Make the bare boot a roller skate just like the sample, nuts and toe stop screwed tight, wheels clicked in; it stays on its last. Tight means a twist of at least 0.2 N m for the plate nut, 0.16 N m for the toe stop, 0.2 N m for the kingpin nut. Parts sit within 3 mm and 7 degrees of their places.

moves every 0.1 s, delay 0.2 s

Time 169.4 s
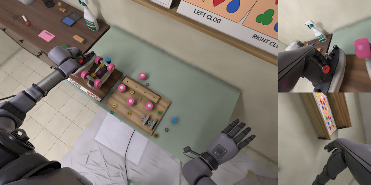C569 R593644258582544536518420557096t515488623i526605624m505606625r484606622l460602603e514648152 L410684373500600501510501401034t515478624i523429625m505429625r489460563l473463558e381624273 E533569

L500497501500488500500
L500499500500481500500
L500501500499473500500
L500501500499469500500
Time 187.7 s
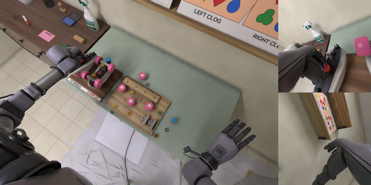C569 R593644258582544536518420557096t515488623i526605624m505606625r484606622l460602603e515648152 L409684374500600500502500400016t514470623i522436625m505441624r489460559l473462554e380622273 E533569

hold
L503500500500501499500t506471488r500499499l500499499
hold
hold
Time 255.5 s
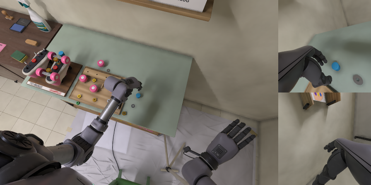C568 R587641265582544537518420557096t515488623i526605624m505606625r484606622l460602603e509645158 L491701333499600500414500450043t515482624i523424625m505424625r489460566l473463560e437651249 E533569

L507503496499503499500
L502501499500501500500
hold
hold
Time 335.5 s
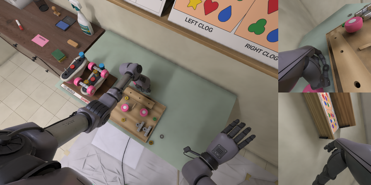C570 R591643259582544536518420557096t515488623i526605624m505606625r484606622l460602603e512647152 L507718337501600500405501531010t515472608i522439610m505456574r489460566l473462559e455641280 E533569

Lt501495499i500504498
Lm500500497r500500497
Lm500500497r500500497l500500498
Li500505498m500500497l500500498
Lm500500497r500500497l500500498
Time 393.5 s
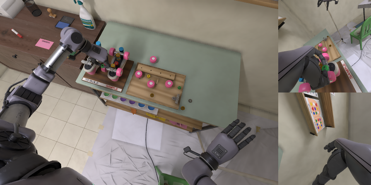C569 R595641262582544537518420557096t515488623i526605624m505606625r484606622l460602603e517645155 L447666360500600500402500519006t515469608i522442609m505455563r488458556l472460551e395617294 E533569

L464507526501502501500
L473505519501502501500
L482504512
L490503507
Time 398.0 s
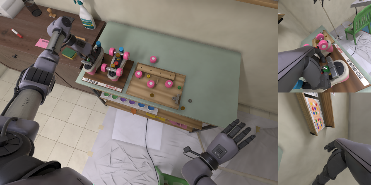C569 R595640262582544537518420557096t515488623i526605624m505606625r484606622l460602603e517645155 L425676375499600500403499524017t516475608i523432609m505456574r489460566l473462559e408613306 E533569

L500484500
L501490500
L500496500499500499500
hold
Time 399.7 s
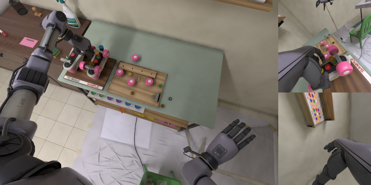C569 R598643258582544537518420557096t515488623i526605624m505606625r484606622l460602603e524647151 L429672371500600500403500524017t516475608i523432609m505456574r489460566l473462559e411614301 E533569

B519463500
B514471500
B508483500
hold
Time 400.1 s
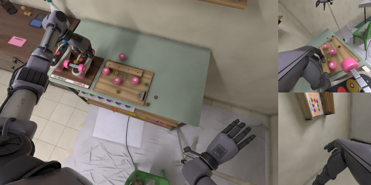C569 R597643259582544537518420557096t515488623i526605624m505606625r484606622l460602603e520647151 L427671371500600500403500524017t516475608i523432609m505456574r489460566l473462559e407614301 E533569

hold
hold
hold
hold
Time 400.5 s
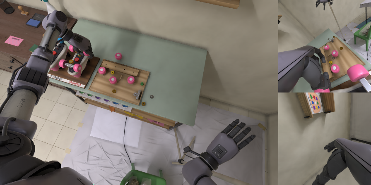C569 R592643262582544537518420557096t515488623i526605624m505606625r484606622l460602603e514647155 L422671375499600500403500524017t516475608i523432609m505456574r489460566l473462559e402614305 E533569

hold
L501500500t500501500i500499500
L507503497t500502500
L514506493500501500500
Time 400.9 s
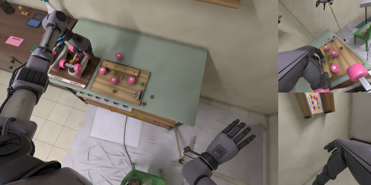C569 R593643262582544537518420557096t515488623i526605624m505606625r484606622l460602603e515647155 L423671375500600500403500524017t516475608i523432609m505456574r489460566l473462559e402614305 E533569

L523510488500503500500i500499500
L532513484500503500500
L541517481500504500500
L548519477500505500500
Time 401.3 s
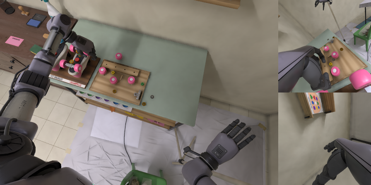C569 R593643262582544537518420557096t515488623i526605624m505606625r484606622l460602603e515647155 L431674371499600500404500527019t516477608i523430609m505456574r489460566l473462559e403619301 E533569

L552521475500505499500
L552521475500505499500
L551521476500504500500
L551520477500504500500
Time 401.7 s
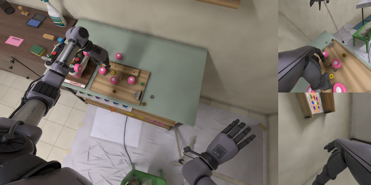C569 R593643262582544537518420557096t515488623i526605624m505606625r484606622l460602603e514647155 L452683361500600500406500534019t516477608i523430609m505456574r489460566l473462559e413631294 E533569

L552520475500505500500
L552520475500505500500
L552521476500505500500
L551520476500505500500
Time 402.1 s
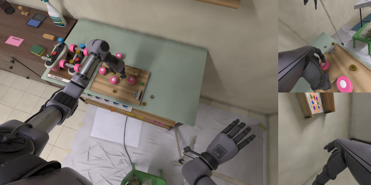C569 R593643262582544536518420557096t515488623i526605624m505606625r484606622l460602603e514647155 L475692350500600500408500540019t516477608i523430609m505456574r489460566l473462559e430640287 E533569

L551520476500505500500
L551521476500505500500
L550519477500504500500
L548518477500504500500
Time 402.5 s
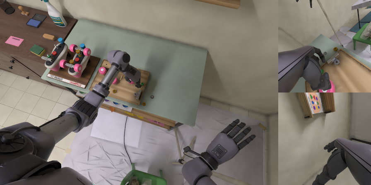C569 R593643262582544536518420557096t515488623i526605624m505606625r484606622l460602603e514647155 L497701339500600500412500547019t516477608i523430609m505456574r489460566l473462559e450643280 E533569

L543517479501504499500
L534514483501503500500
L524509489500502500500
L516506493500502500500
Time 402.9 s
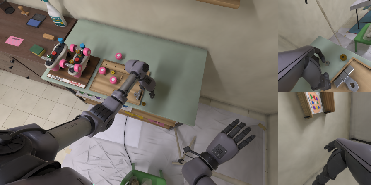C569 R593643262582544536518420557096t515488623i526605624m505606625r484606622l460602603e514647155 L517709330500600500415500552019t516477608i523430609m505456574r489460566l473462559e465641276 E533569

L507502497
hold
hold
hold
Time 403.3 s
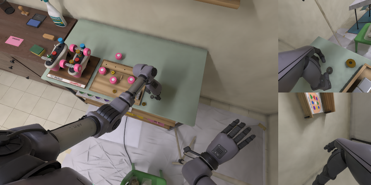C569 R593643262582544537518420557096t515488623i526605624m505606625r484606622l460602603e514647155 L523711327499600500416500554019t516477608i523430609m505456574r489460566l473462559e469639276 E533569

hold
hold
hold
L499501500
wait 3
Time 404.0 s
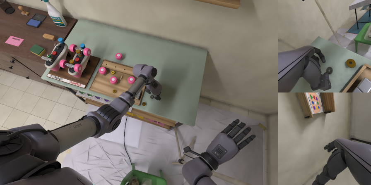C569 R593643262582544537518420557096t515488623i526605624m505606625r484606622l460602603e515647155 L523711327500600500416500554019t516477608i523430609m505456574r489460566l473462559e469639276 E533569

L501504500
L502509500
L502512500
L502513500501500499500
L501511500
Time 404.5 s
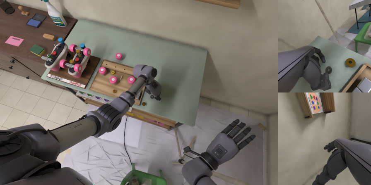C569 R593643262582544537518420557096t515488623i526605624m505606625r484606622l460602603e515647155 L523714327500600500416500554019t516477608i523430609m505456574r489460566l473462559e470638278 E533569

L500509500500500500500
L500505500
hold
Li500500501
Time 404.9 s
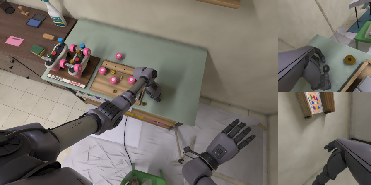C569 R593643262582544537518420557096t515488623i526605624m505606625r484606622l460602603e515647155 L524718327500600500416500554019t516477608i523430609m505456574r489460566l473462559e471637280 E533569

hold
Lt500499501i500501501
Lt500495501i500504501
hold
Li500505500
L499501499i500505500
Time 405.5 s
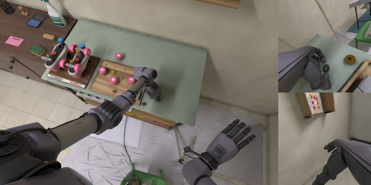C569 R593643262582544537518420557096t515488623i526605624m505606625r484606622l460602603e515647155 L524718327500600500416500554016t516475608i523432609m505456574r489460566l473462559e471637280 E533569

Li500505500
Lt500498500i500502500
Lt500501499i500501499
Lt500498498i500503498m500500497r500500497l500500498
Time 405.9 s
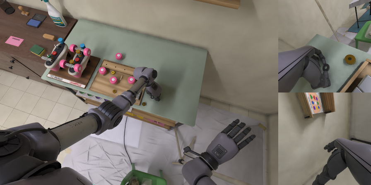C569 R593643262582544537518420557096t515488623i526605624m505606625r484606622l460602603e515647154 L524718327500600500416500554011t516473609i522437610m505456574r489460566l473462559e471637279 E533569

Lt500498499
L500500500i500503500m500500497r500500497l500500497
Li500502500m500500497r500500497
L500498500m500500497r500499498l500499498
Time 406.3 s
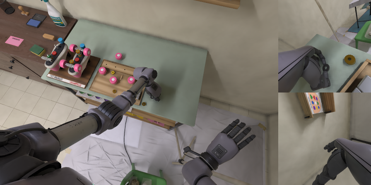C569 R593643262582544537518420557096t515488623i526605624m505606625r484606622l460602603e515647155 L524718327500600500416500554011t515473608i522438609m505456571r489460563l473462557e470637279 E533569

L500496500
L500495500t501497500i500503499r500499499
L500493500i500503499m500500499
L500493499t500498500l500500499
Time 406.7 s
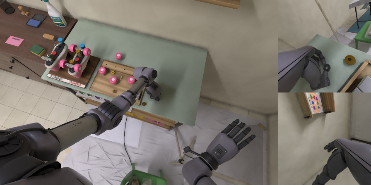C569 R593643262582544537518420557096t515488623i526605624m505606625r484606622l460602603e515647155 L524717327500600500416500554009t515471608i522439609m505456568r489459561l473461555e470637279 E533569

L500494499t500497499i500503499
Li500503499
Lm500500499r500500499
Lt501496499i500504499
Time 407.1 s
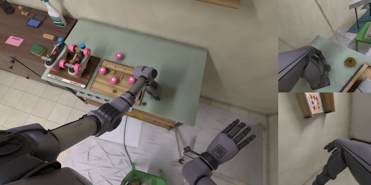C569 R593643262582544537518420557096t515488623i526605624m505606625r484606622l460602603e515647155 L524714327500600500416500554008t515471608i522440609m505456568r488459560l473461554e470638277 E533569

hold
L500499501
L497494501500497500500
L493487502500493500500r500499499l500499499
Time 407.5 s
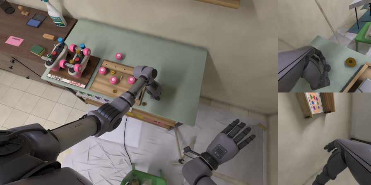C569 R593643262582544537518420557096t515488623i526605624m505606625r484606622l460602603e515647155 L524714327500600500416500554008t515471609i522440610m505456567r488459559l473461554e470638277 E533569

L488479503500488500500m500499499
L484471505500483500500t501496498
L480464507500479500500t501494498i500505498
L477457507499476500500m500500499r500500499l500500499
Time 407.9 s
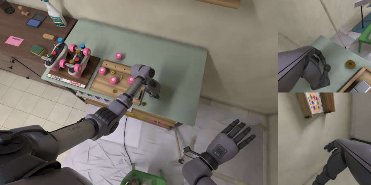C569 R593643262582544537518420557096t515488623i526605624m505606625r484606622l460602603e515647154 L520707328500600500409500542009t515471609i522440610m505456566r488458558l472460553e462644270 E533569

L475453508499474500500
L475454508500473500500m500500499
L473456509500472500500
L471459510499473500500i500503499
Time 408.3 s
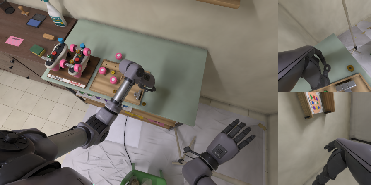C569 R593643262582544537518420557096t515488623i526605624m505606625r484606622l460602603e515647154 L510688332500600500400500506007t516470608i522441610m505455565r488458558l472460552e451649263 E533569

L467467511499474500500t500499500i500502499
L508510497500507500500t499500502i500501502m500501510r500502509l501502507
Lt499497502i500503502
Lt500496501
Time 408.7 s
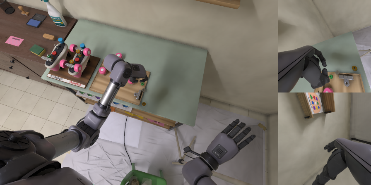C569 R592643262582544537518420557096t515488623i526605624m505606625r484606622l460602603e515647154 L498673335500600501404500471000t516465607i522446608m505455565r488458558l472461552e445650262 E533569

Lt500495500i500504500m500500502r500500502l500500502
Lt500495500
Lt500501500i501495500
Lt500506500i501491500
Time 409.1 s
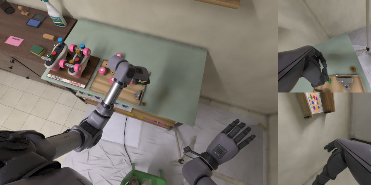C569 R592643262582544537518420557096t515488623i526605624m505606625r484606622l460602603e514647155 L504678333500600500401500486000t516461609i521449610m505457575r489460566l473463559e447650262 E533569

Lt500510501i501489500
Lt500511500i501489500
Lt500511500i501489500
Lt500508500
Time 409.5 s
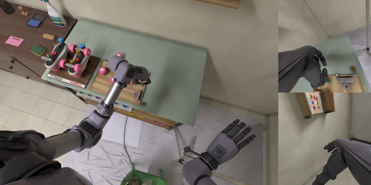C569 R593643262582544537518420557096t515488623i526605624m505606625r484606622l460602603e515647155 L504678333500600500401500486005t516468609i522439610m505457574r489460566l473462559e447650262 E533569

Lt500505500
hold
hold
hold
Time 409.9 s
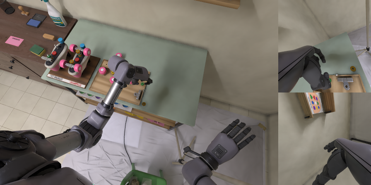C569 R593643262582544537518420557096t515488623i526605624m505606625r484606622l460602603e515647155 L504678333500600500401500486019t516477609i523430610m505457574r489460566l473462559e447650262 E533569

B501498500
B503488500
B507476500
B509468501
B508472501
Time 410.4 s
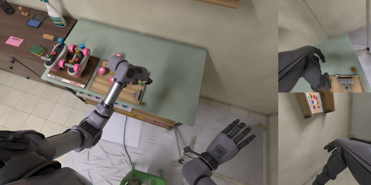C569 R593643260582544537518420557096t515488623i526605624m505606625r484606622l460602603e515647152 L504679331500600500401500485019t516477609i523430610m505457574r489460566l473462559e448650260 E533569

B504486500
hold
L496500502
hold
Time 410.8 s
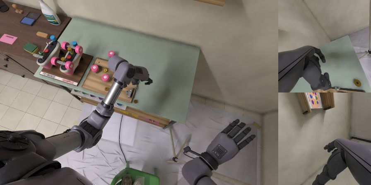C569 R592643260582544536518420557096t515488623i526605624m505606625r484606622l460602603e513647153 L503678332500600500401500486019t516477609i523430610m505457574r489460566l473462559e446650261 E533569

hold
hold
hold
L500504501500497500500
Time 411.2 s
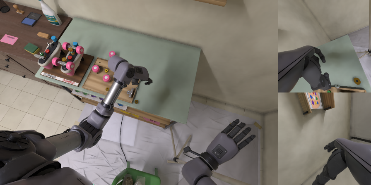C569 R592643260582544536518420557096t515488623i526605624m505606625r484606622l460602603e513647153 L504678332500600500401500486019t516477609i523430610m505457574r489460566l473462559e447650261 E533569

L499508502500493500500
L498514503500489500500
L497518505500485500500
L496523507500481500500
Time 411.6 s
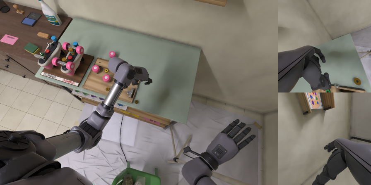C569 R592643260582544536518420557096t515488623i526605624m505606625r484606622l460602603e513647153 L503682333500600500403500477019t516477609i523430610m505457574r489460566l473462559e447650259 E533569

L496528508500477500500
L496530508500475500500
L496531508501475501500
L496529508501476501500
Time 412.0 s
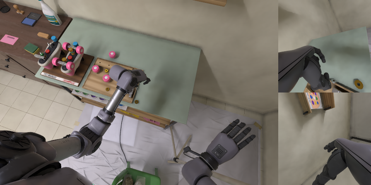C569 R592643260582544536518420557096t515488623i526605624m505606625r484606622l460602603e513647153 L502693336501600499416500446019t516477609i523430610m505457574r489460566l473462559e447651253 E533569

L496528508501476500500
L496524507501479500500
L497520505501484500500
L498514504501488500500
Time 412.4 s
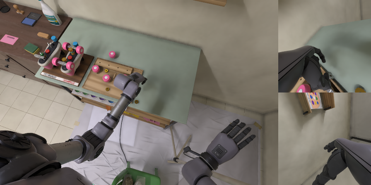C569 R592643260582544536518420557096t515488623i526605624m505606625r484606622l460602603e513647153 L500705339500600499439500421019t516477609i523430610m505457574r489460566l473462559e450651249 E533569

L499509503500492501500
hold
L500501501501499500500
L500500500
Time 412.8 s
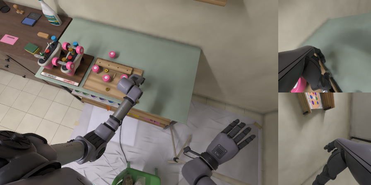C569 R592643260582544536518420557096t515488623i526605624m505606625r484606622l460602603e513647153 L499710341500600499449499414019t516477609i523430610m505457574r489460566l473462559e452651249 E533569

hold
hold
L501502502
L502504503
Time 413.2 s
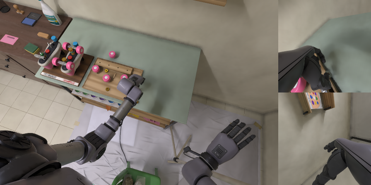C569 R592643260582544536518420557096t515488623i526605624m505606625r484606622l460602603e513647153 L499710341500600500450500414019t516477609i523430610m505457574r489460566l473462559e452651248 E533569

L502504503
L502503502
L502504502
L503505503
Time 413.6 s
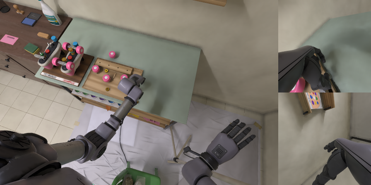C569 R592643260582544536518420557096t515488623i526605624m505606625r484606622l460602603e513647153 L500711342500600500450500414019t516477609i523430610m505457574r489460566l473462559e453651250 E533569

L503504503
L503504503
L503504502
L502505502
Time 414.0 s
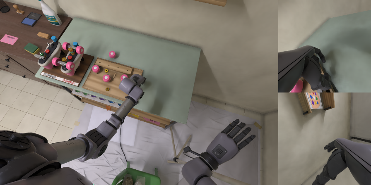C569 R592643260582544536518420557096t515488623i526605624m505606625r484606622l460602603e513647153 L502713343500600500450500414019t516477609i523430610m505457574r489460566l473462559e454650251 E533569

L501505501
L499505501
L499505500
L500500500
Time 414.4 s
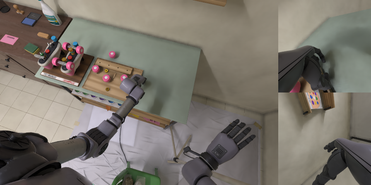C569 R592643260582544536518420557096t515488623i526605624m505606625r484606622l460602603e513647153 L502715344500600500450500414019t516477609i523430610m505457574r489460566l473462559e454650253 E533569

Lt499500500
hold
hold
Lt499500500
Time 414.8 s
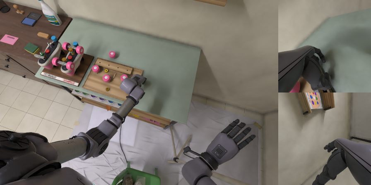C569 R592643260582544536518420557096t515488623i526605624m505606625r484606622l460602603e513647153 L502715344500600500450500414019t516477609i523430610m505457574r489460566l473462559e455650253 E533569

hold
L499500500500499500500
L498500501500494500500
L497500501499489500500
